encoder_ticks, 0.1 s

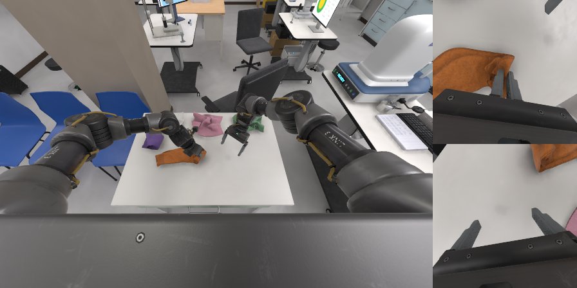R joints 74 1 -127 41 -52 45 1, 535 -84 855, -38 33 -86, 64 77 1, 108. L joints 64 24 -95 90 -55 -19 112, 489 91 858, 7 -29 -95, -58 -79 20, 8. Torso joints 872. Base. Camera 119 0 1554, 53 0 -85, 0 -100 0
2894,2058,603,2517,1461,2564,2061,108,2775,2320,963,3073,1419,1833,3324,8,872,0,0,2048

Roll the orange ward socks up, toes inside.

2894,2057,602,2516,1461,2565,2061,108,2766,2357,974,3036,1468,1941,3281,8,873,0,0,2048
